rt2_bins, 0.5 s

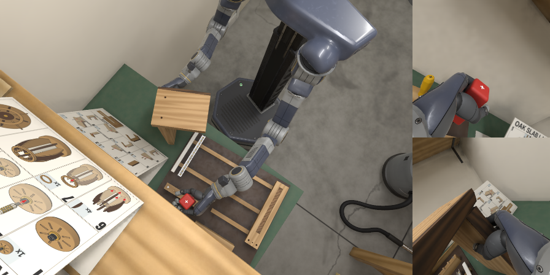R 548 -21 1067, 62 71 -32, 76 -65 3, 22, tips 15 25 125, 21 62 125, 4 62 125, -13 61 122, -28 60 109. L 712 309 1143, 67 -70 -25, -72 -69 0, 12, tips 16 -27 123, 22 -60 124, 5 -48 123, -12 -53 121, -27 -70 108. Base. Camera 632 376 2103, -14 -20 -97, -82 57 0

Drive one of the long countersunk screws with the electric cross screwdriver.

0 128 128 128 128 128 128 237 128 128 128 128 128 128 128 128 128 128 128 128 128 128 128 128 128 140 128 128 128 255 128 128 128 128 128 128 128 128 128 128 128 128 128 128 128 128 128 128
